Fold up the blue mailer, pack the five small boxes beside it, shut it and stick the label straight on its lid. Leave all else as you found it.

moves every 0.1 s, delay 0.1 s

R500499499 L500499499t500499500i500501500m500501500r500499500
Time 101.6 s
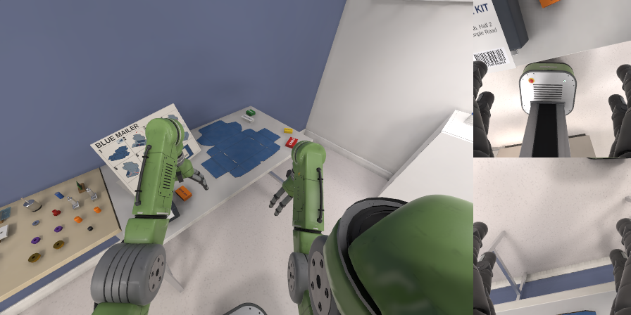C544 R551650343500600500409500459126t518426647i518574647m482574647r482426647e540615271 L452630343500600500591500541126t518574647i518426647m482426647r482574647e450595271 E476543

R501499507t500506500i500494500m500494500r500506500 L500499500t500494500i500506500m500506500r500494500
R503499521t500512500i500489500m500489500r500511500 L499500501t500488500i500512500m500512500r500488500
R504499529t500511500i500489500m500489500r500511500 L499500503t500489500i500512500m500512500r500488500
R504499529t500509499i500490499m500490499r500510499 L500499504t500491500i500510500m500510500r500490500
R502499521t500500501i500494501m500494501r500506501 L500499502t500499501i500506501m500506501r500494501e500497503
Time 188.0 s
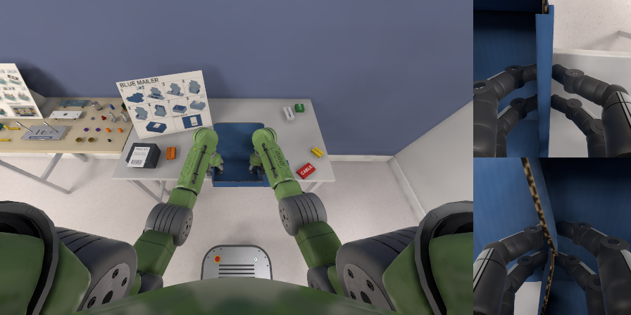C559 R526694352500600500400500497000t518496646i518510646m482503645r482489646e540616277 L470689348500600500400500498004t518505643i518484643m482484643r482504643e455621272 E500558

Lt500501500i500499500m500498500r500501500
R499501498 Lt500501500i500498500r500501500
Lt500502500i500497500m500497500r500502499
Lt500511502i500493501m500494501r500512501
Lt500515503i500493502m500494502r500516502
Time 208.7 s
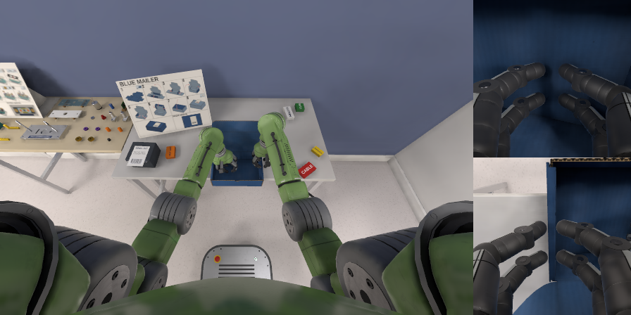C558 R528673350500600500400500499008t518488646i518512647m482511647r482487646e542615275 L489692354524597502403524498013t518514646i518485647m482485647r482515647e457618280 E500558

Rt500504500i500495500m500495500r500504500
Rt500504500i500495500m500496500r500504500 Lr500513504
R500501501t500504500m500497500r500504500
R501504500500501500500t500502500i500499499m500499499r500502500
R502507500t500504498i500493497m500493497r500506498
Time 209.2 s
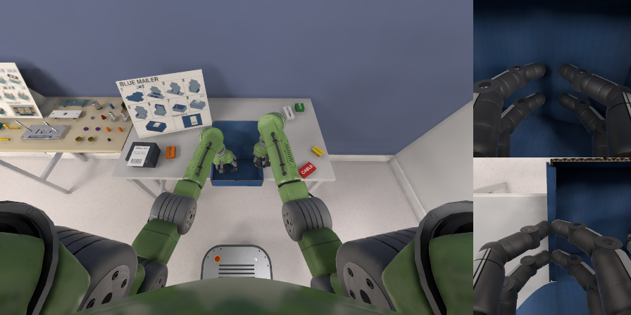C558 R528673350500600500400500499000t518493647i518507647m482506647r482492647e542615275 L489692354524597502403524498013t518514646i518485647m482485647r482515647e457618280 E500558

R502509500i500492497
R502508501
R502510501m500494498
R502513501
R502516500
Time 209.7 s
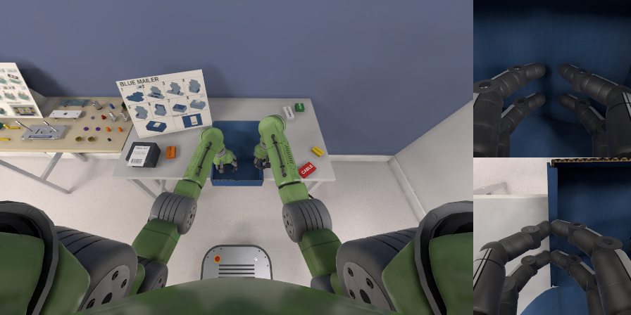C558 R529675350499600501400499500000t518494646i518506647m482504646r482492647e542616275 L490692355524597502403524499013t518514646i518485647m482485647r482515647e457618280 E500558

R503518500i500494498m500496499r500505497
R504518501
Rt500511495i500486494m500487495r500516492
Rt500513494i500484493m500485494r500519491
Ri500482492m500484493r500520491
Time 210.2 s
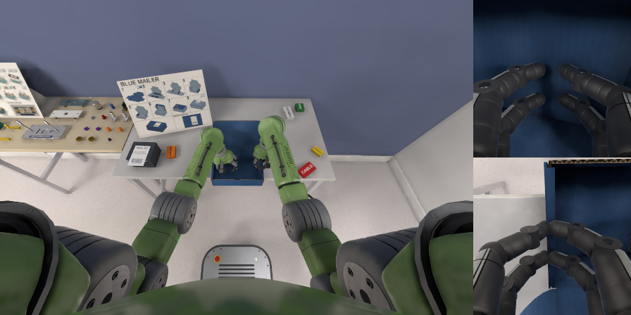C558 R529676351499600501400499500000t518493646i518504645m482503644r482491647e543616276 L490692355525597502403525499013t518514646i518485647m482485647r482515647e458618281 E500558

Rt501514493i500481491m500482492r500521490
Rt501515493i500480490m500481491r500522489 Lt500513504
Ri500479490
R505511500t500506496i500489495m500491496r500513493
R504503500t500487500i500511501m500514502r500491499
R502492497t500475501i500529502m500531503r500475501 Lt501513503
R498482492501500499500t500473501i500531501m500532503r500473501
R488483479504500500500t500481500 Lt500513504
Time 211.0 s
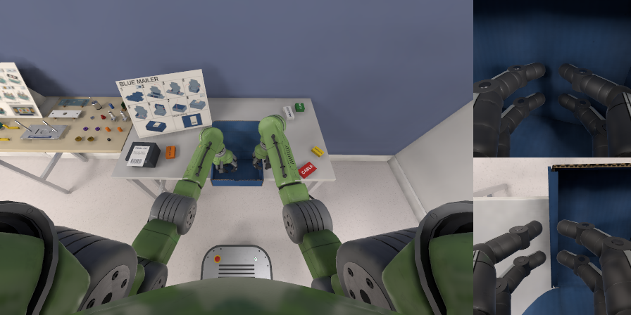C558 R529675349500600500400500500014t518483646i518513646m482513646r482485646e542615273 L489692354524597501403524498013t519514646i518485647m482485647r482515646e457618279 E500558

R479494465505500500500 L499512495r500513504
R475500458506500500500t500497500i500503500 L499499495t500509503i500501500m500501499r500508503
R474502456507500500500 L500482495t500500501i500506498m500506497r500496499
R473505457507500500500 L501462498t500491497i500511496m500511496r500486495
R472510461506500500500 L501449499t500485495i500513495m500513495r500480492
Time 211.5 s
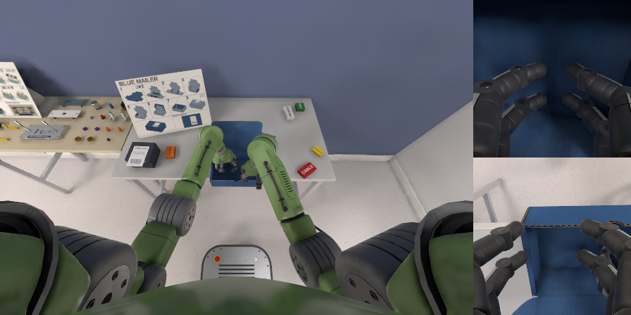C559 R518670331500599511400500500056t518464646i518536647m482535647r482464647e544617251 L489689352524597500403524498019t519521648i518486646m482486646r482520648e457617277 E500558

R472522473 L497454497t500499500i500495502m500495502r500501500
R473534489501500501500 L491464496
R475539500 L476479494
R477536505 L460491492i500496501
R485524510 L451497489
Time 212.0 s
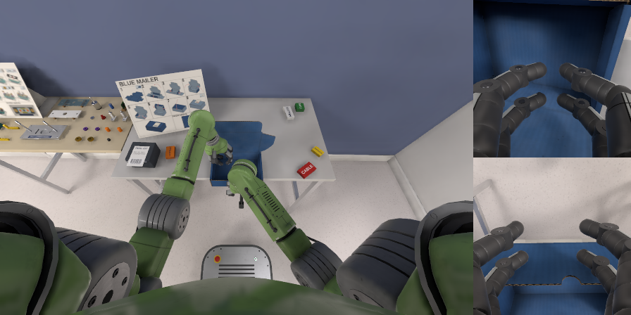C559 R502686321500599517400500500056t518464647i518536647m482535647r482464647e546621246 L482668351524597501403524498013t519514647i518486647m482486646r482514646e455610275 E500558

R494511516 L448497487
R499503523e495501508 L448498487500500502500e487507490
R500500529 L448498488500500505500
R500500532 L448500490499501507500
R500499533 L448500492499501509500
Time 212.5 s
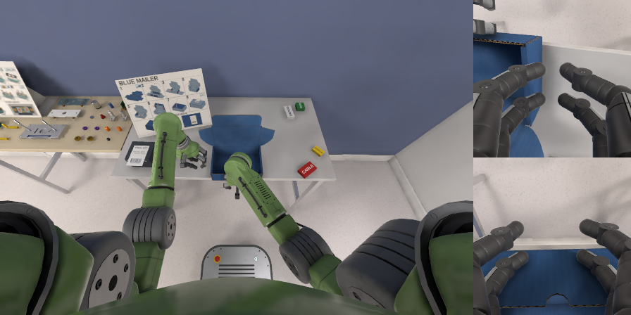C558 R500690333500599517400500500056t518464647i518536647m482535647r482464647e540622255 L454666345521598501402521499013t519515647i518485647m482485646r482515646e448611268 E500558

R501500532 L448501492499501510500
R500500531 L449501492499501511500
R500499531 L455501493500500511500
R501499531 L464500494500500509500
R501499531 L479500496500500506500
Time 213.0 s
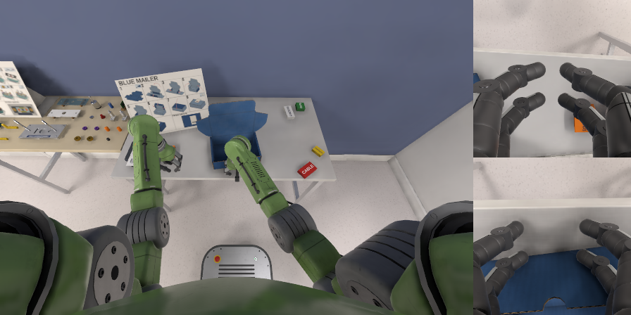C559 R500690351500599517400500500056t518464647i518536647m482535647r482464647e534621270 L427667341504600500400504500014t519515647i518485647m482485647r482515646e444612266 E500558

R501499531 L493499499
R501499529
R500499526 L501499499
R500499515
R501498504
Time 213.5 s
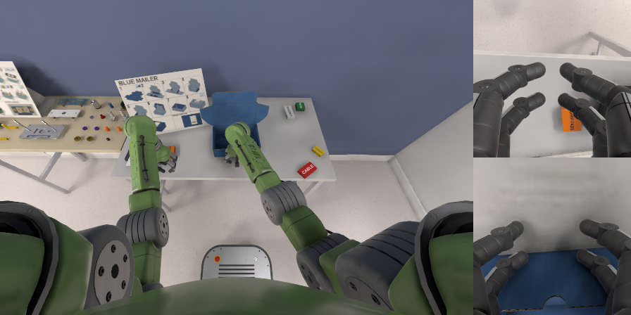C559 R500690366500599517400500500056t518464647i518536647m482536647r482464647e530616285 L423667341500600500400500500014t519515647i518485647m482485647r482515646e443612266 E500558

hold
hold
hold
hold
R501500499
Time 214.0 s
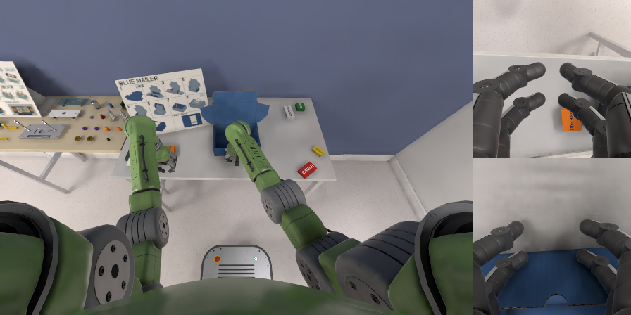C559 R500690367500599517400500500056t518464647i518536647m482536647r482464647e530616286 L423667341500600500400500500014t519515647i518485647m482485647r482515646e443613266 E500558

R501500497
R501499497
hold
hold
hold
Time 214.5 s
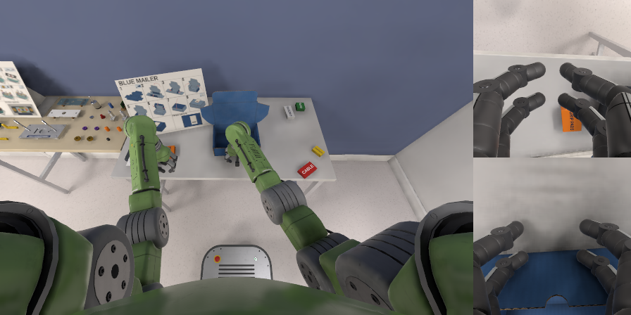C559 R500690366500599517400500500056t518464647i518536647m482536647r482464647e530616285 L423667341500600500400500500014t519515647i518485647m482485647r482515646e443613266 E500558

R501483498t500496500i500504500m500505500r500495500 Lt500505500i500495500m500496500r500505500
R501466497t500490500i500510500m500510500r500490500 Lt500510500i500490500m500490500r500510500
R501457497t500485500i500515500m500515500r500485500 Lt500515500i500485500m500485500r500515500
R505458495t500483500i500518500m500517500r500483500 Lt500517500i500482500m500482500r500517500
R518468492499500500500t500483500i500518500m500518500r500482500 Lt500517500i500481500m500481500r500519500
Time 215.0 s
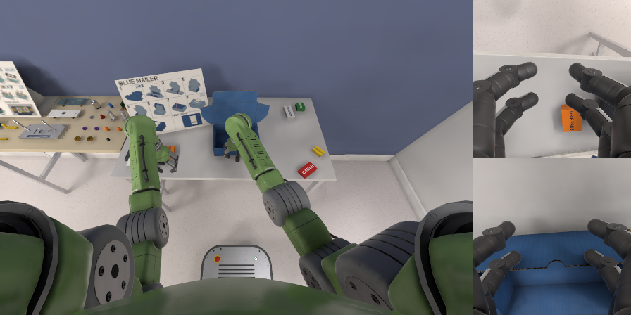C559 R500678366500598518400500500073t518455647i518544647m482544647r482456647e531613283 L423667341500600500400500500031t519524647i518477647m482477647r482523646e443612266 E500558

R532482489497500500500t500486499i500515499m500515499r500485499 Lt500517500i500481500m500481500r500519500
R544493486496500500500t500492500 Lt500518500i500481500m500481500r500519500
R551497484496500500500 Lt500516500i500483500m500483500r500517500
R553498482496500500500
R553498482496500499500r500499500
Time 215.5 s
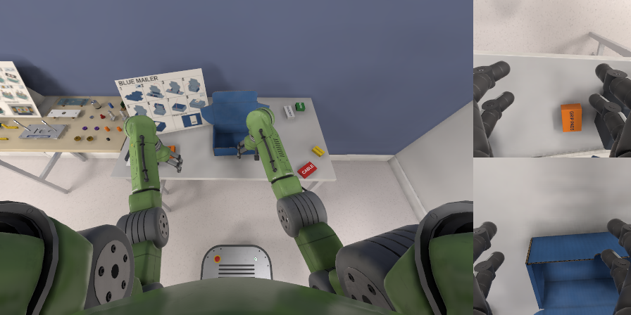C559 R518669359499599514400499500112t518436647i518564646m482564647r482436646e539612276 L423667341501600500400501500087t519552647i518449647m482449647r482551647e443612266 E500558

R553498482496500499500
R553498483496500499500
R553499483496500499500
R553499482496500499500
R552498482496500500500
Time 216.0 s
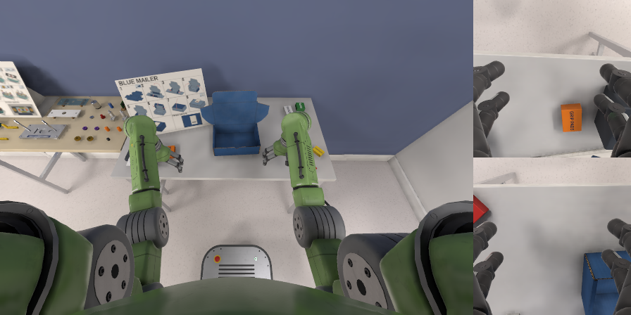C559 R549668349499600506400499500113t518436647i518564646m482564646r482435646e548613269 L423667341500600500400500500097t519556647i518443647m482444647r482556647e443613267 E500558

R551498483496500500500
R546498485496500499500
R536499487497500499500
R520499492
R507499497
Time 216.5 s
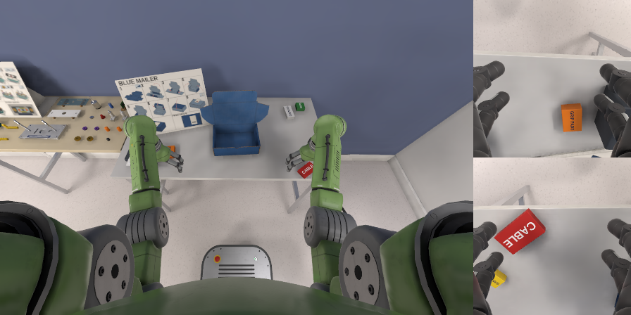C559 R573667341499600501400499500113t518436647i518564646m482564646r482435646e553612267 L423667341500600500400500500097t519556647i518443647m482444647r482556647e442613267 E500558

hold
hold
hold
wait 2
R499499499
L499499499
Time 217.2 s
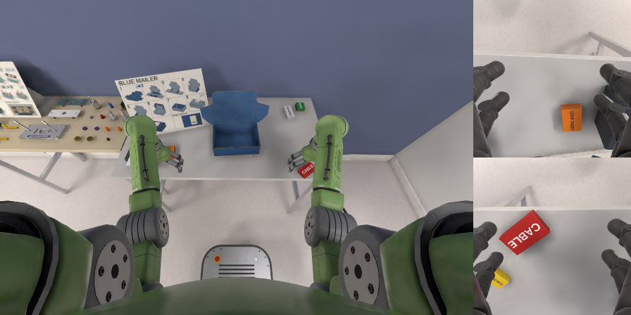C559 R573667341500600500400500500113t518436647i518564646m482564646r482435646e554612267 L423667341500600500400500500097t519556647i518443647m482444647r482556647e443613266 E500558

hold
hold
hold
B503503500
B513510500
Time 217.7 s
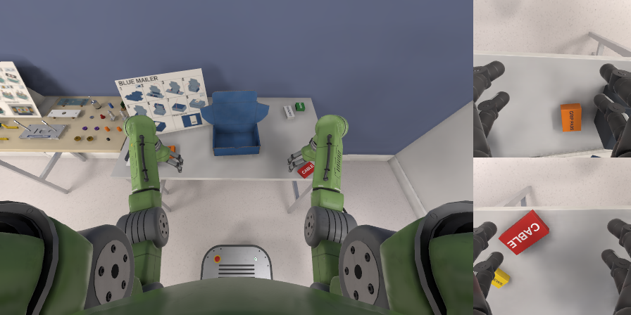C559 R573667341500600500400500500113t518436647i518564646m482564646r482435646e554612267 L423667341500600500400500500097t519556647i518443647m482444647r482556647e443612267 E500558

B526519500
R497500503499500499500 L497503503 B536526499
B540530499
B540530499
B534525500
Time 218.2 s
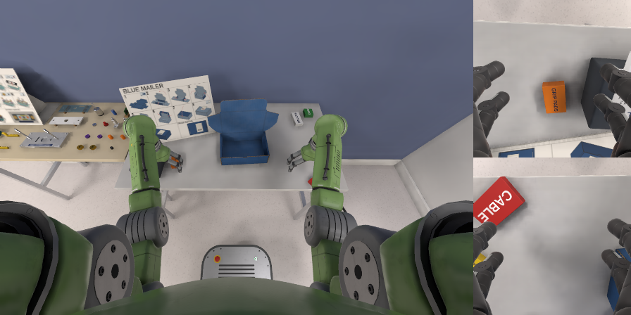C559 R573667341500600500400500500113t518436647i518564646m482564646r482435646e556612264 L423667341500600500400500499097t519556647i518443647m482444647r482556647e444613264 E500558

B522517500
B509507500
hold
hold
hold
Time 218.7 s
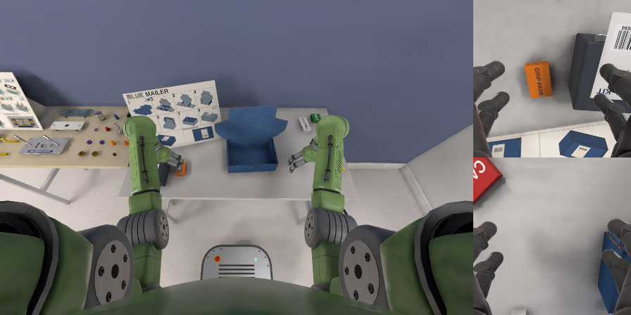C559 R574667340500600500400500500113t518436647i518564646m482564646r482435646e554612266 L424666340500600500400500500097t519556647i518443647m482444647r482556647e443612265 E500558

hold
hold
hold
hold
hold
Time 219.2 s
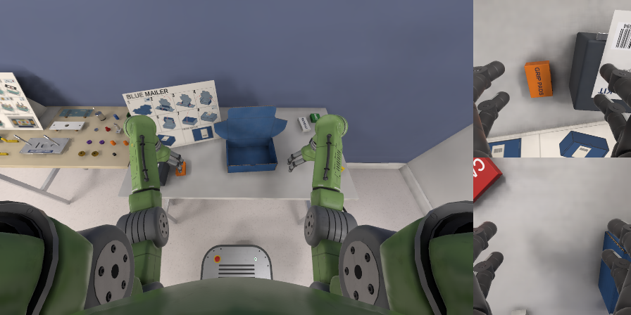C559 R573667341500600500400500500113t518436647i518564646m482564646r482435646e554612266 L423667341500600500400500500097t519556647i518443647m482444647r482556647e443612266 E500558

hold
R509504495500495500500
R516508493500490500500
R522511491500487500500
R525512488500485500500
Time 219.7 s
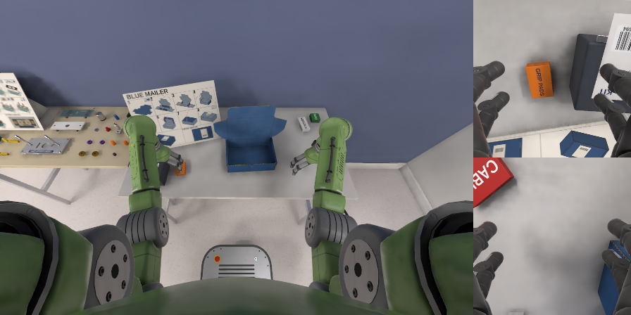C559 R578669339500600500401500490113t518436647i518564646m482564646r482435646e555613266 L423667341500600500400500500097t519556647i518443647m482444647r482556647e443613267 E500558

R527512486500485500500
R527513485500485500500
R527513486501484499500
R527513487501484499500
R527513488500484499500
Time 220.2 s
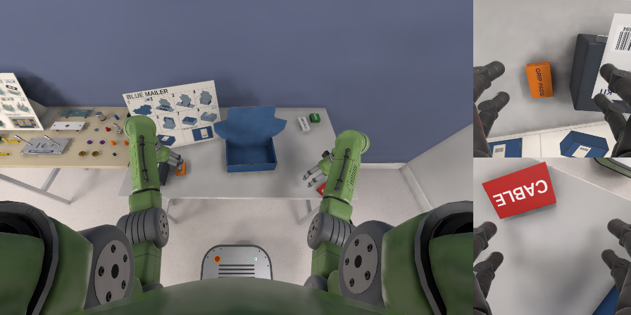C559 R593677332499600500408500461113t518436647i518564646m482564646r482435646e558618264 L423667341500600500400500500097t519556647i518443647m482444647r482556647e442613267 E500558

R526513488500485499500
R522510489500487500500
R517508491500490500500
R510504494500494499500
hold
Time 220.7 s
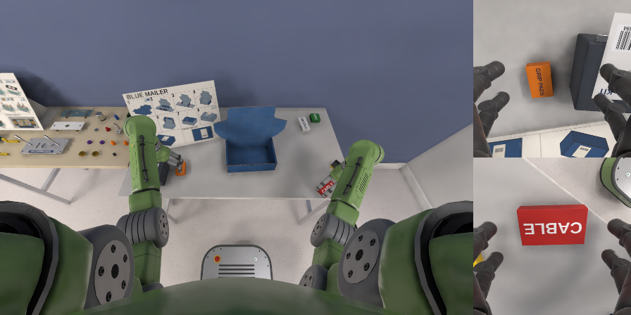C559 R605683327499600500420499440113t518436647i518564646m482564646r482435646e561622263 L423667341500600500400500500097t519556647i518443647m482444647r482556647e442613266 E500558

hold
hold
hold
hold
R499509498501501500500t500506500i500494500m500494500r500506500
